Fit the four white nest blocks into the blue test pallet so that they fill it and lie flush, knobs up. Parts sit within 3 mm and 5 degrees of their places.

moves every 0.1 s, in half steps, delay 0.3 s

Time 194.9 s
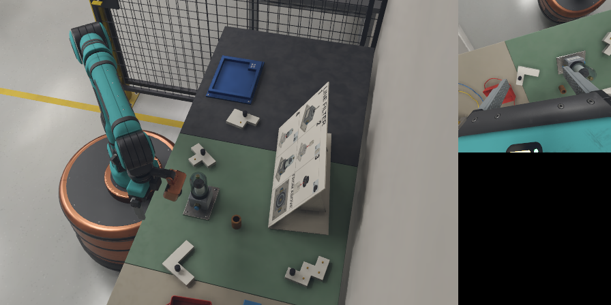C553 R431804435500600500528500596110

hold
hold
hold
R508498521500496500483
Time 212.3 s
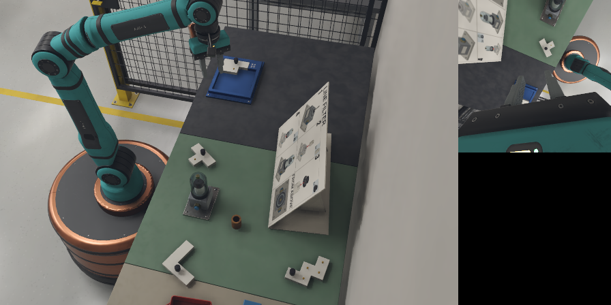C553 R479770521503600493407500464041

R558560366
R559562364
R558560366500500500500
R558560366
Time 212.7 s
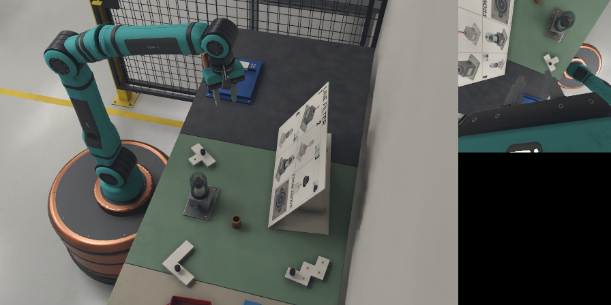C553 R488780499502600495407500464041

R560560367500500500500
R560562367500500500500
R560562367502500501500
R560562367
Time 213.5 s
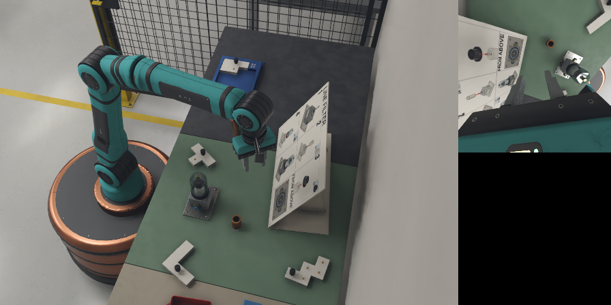C553 R508800457501600497407500464041

R558572372500500500500
R557574376500500500500
R556578378502500501500
R555582382
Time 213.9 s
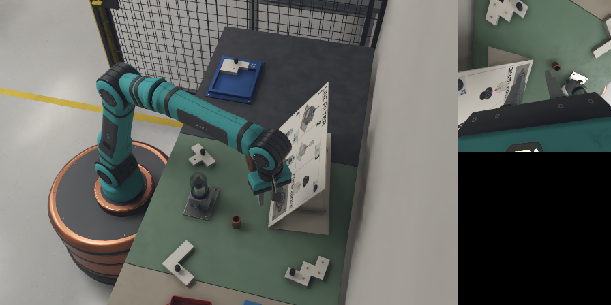C553 R519813433501600498407500464041

R549588390
R544590403500500500500
R533586425
R525578446
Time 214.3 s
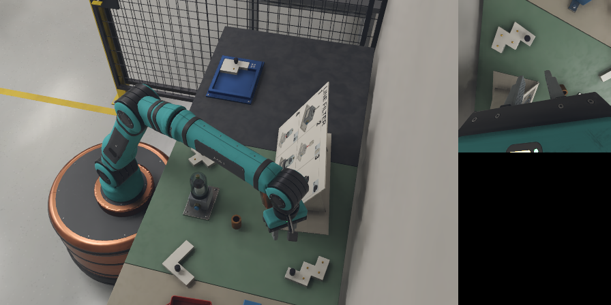C553 R528827412500600500407500464041

R515566467
R506552485
R501532496
hold
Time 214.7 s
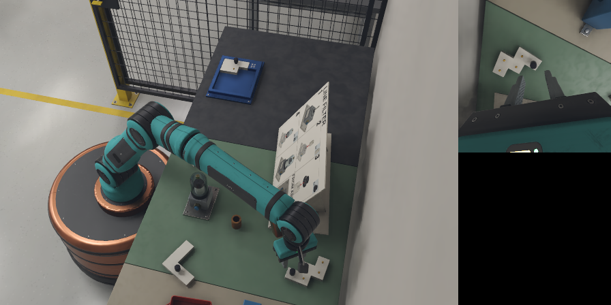C553 R533841401500600500407500464041

hold
hold
hold
hold
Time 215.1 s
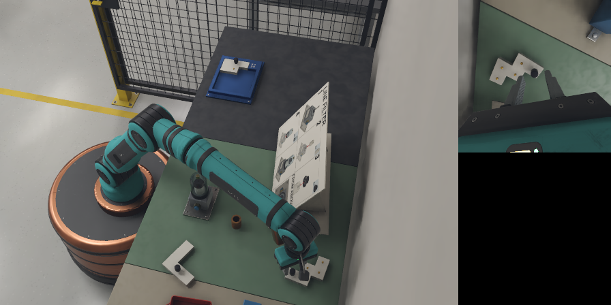C553 R534846400500600499407500464041

hold
R499496504
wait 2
R500508506
R500522506
R499536508
R497542507
R497536507
R498528506
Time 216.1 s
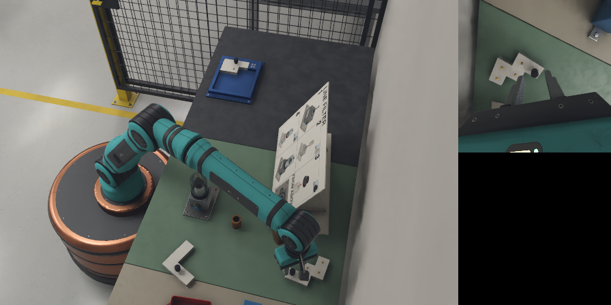C553 R534848401500600499407500464041

R499514504
hold
hold
R499496502500500500460
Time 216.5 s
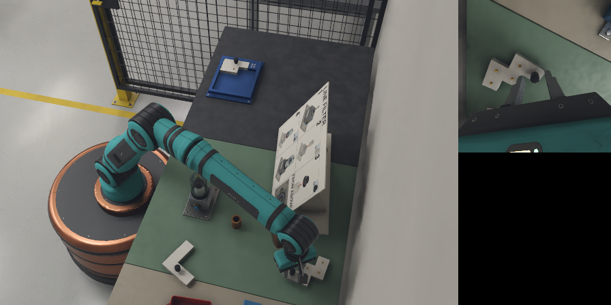C553 R534854402500600499407500464041

hold
hold
hold
hold
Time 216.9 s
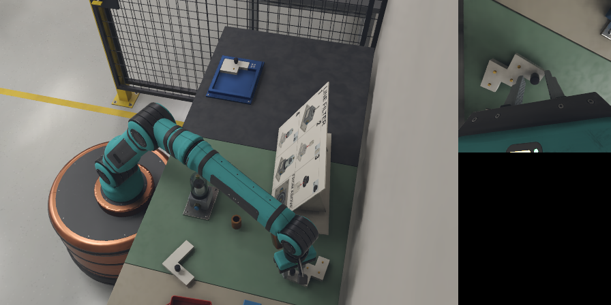C553 R534855402500600500407500464022

hold
R497482503
R497466503
R499438504
R498418506501504498500
R491394512501516498500
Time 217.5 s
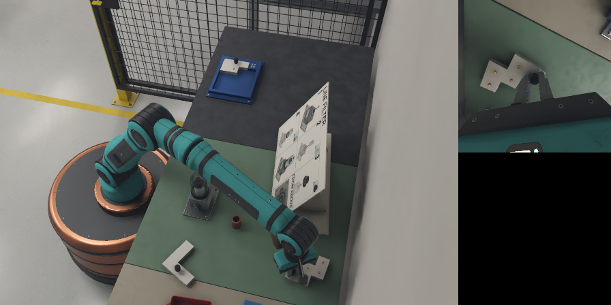C553 R534854402500600500407500464017

R478384524500530500500
R452388551500542500500
R428408578500550500500
R406440601500552500500
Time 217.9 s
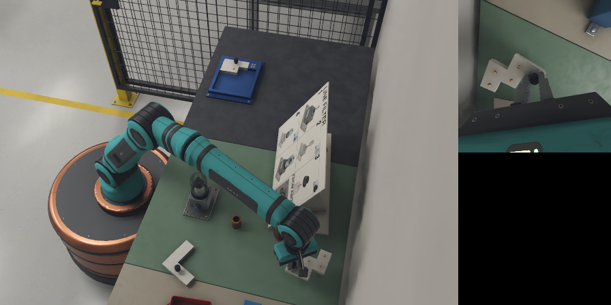C553 R532838403500600500404500471017

R396464613500554498500
R392484615500554500500
R393492617500554500500
R393494620500554500500
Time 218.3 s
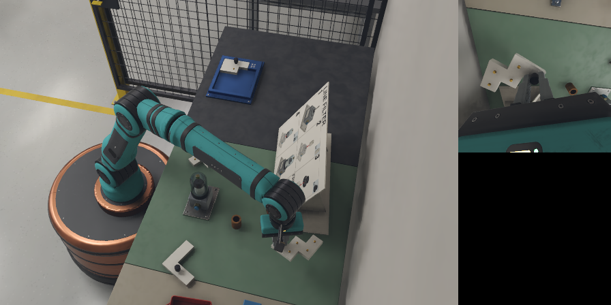C553 R519827417500600500400500499017

R398496623500554500500
R408496631502554500500
R422496636502554499500
R443496645502554499500
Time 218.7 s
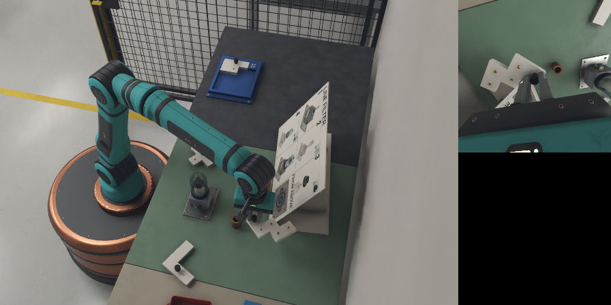C553 R501826437500600499405500531017

R463494653500554500500
R484494658500554500500
R501494658500554500500
R512496658502554499500
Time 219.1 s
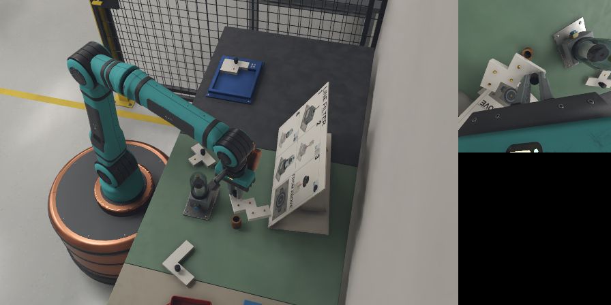C553 R491826460500600500419500559017

R517496658501554499500
R517496659501554498500
R518494659501554498500
R518496659501554498500
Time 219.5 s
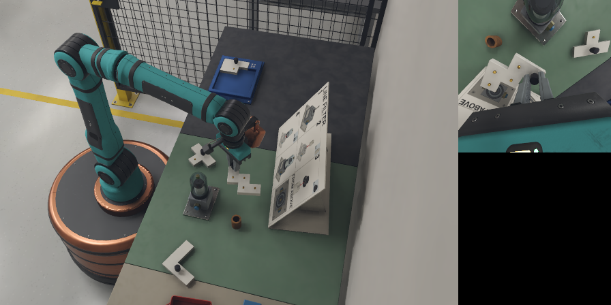C553 R491826482499600499438500579017

R519496657501554498500
R519496659500554500500
R519496657502554501500
R518496658502554500500
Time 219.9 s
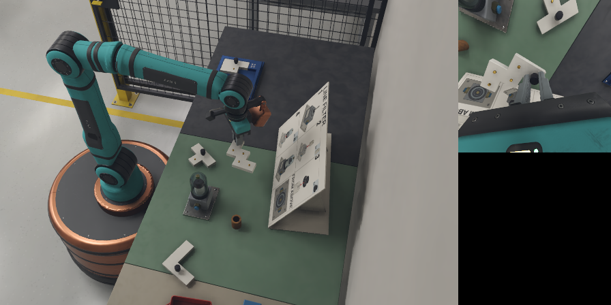C553 R495826512500600499470501595017

R518496659502554498500
R519494658500554498500
R519494658500554498500
R520496659502554500500
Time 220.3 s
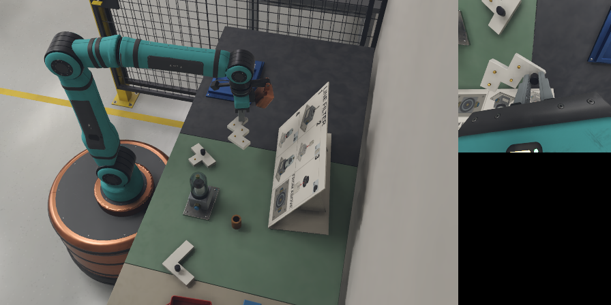C553 R498826538499600500501500600017

R520496659502554500500
R519496658502554500500
R519496658502554499500
R517496658502554499500
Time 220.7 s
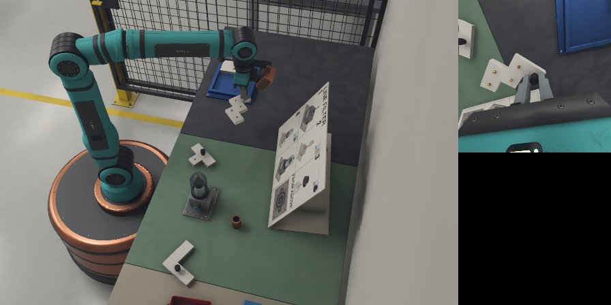C553 R500825561500600499528501596017

R520498659503554501500
R519506658501554502500
R519520653501552502500
R517548634501550502500
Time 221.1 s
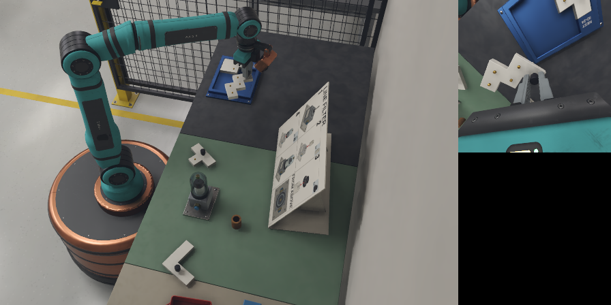C553 R504825587500600500557500582017

R513572607503546500500
R509588570503536500500
R504588538501522498500
R502574516
